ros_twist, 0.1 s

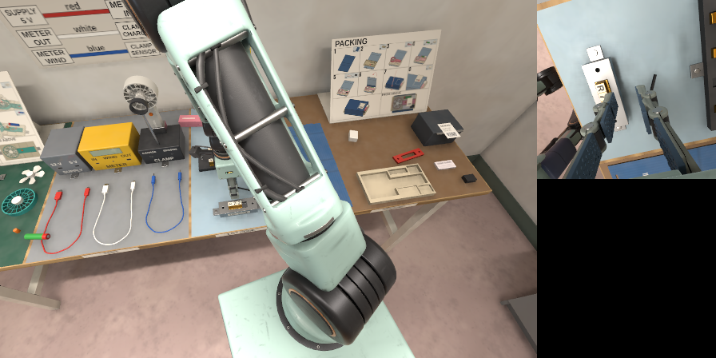R 421 63 74, 1 0 -100, 98 -18 1, 30. Base. Camera -14 110 755, 52 -19 -83, -35 -94 0

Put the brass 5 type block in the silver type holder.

twist: {linear: {x: 0.236, y: 0.053, z: 0.002}, angular: {x: 0.00, y: 0.00, z: 0.00}}
gripper: {position: 0.030}
cmd_vel: {linear: {x: 0.000, y: 0.000}, angular: {z: 0.00}}
